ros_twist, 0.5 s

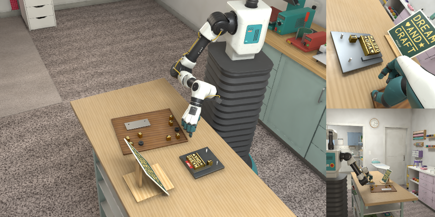R 393 -408 75, 1 0 -100, 79 -61 1, 18, tips 15 24 124, 15 70 125, 6 44 74, -10 41 66, -22 40 59. Base. Camera 1588 -893 1204, -76 21 -61, 23 97 4

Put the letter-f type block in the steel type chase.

twist: {linear: {x: -0.015, y: -0.001, z: -0.002}, angular: {x: 0.00, y: -0.01, z: 0.07}}
gripper: {position: 0.018}
thumb: {thumb_x: 0.000, thumb_y: 0.000, thumb_z: 0.000}
index: {index_x: 0.000, index_y: 0.000, index_z: 0.000}
middle: {middle_x: 0.000, middle_y: 0.000, middle_z: 0.000}
ring: {ring_x: 0.000, ring_y: 0.000, ring_z: 0.000}
little: {little_x: 0.001, little_y: -0.001, little_z: 0.002}
cmd_vel: {linear: {x: 0.000, y: 0.000}, angular: {z: 0.000}}
